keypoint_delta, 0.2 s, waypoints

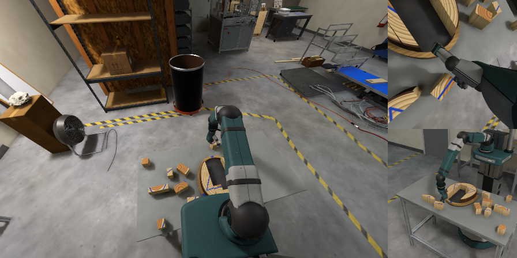R 174 875 639, 52 80 29, -70 60 -39, 0, tips 103 59 59, 22 52 77, 5 52 79. Base. Camera 976, 0 76 65, 100 0 0

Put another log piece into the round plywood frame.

R503499506501500499501500499t500501500i500501500m500501500 B500500500
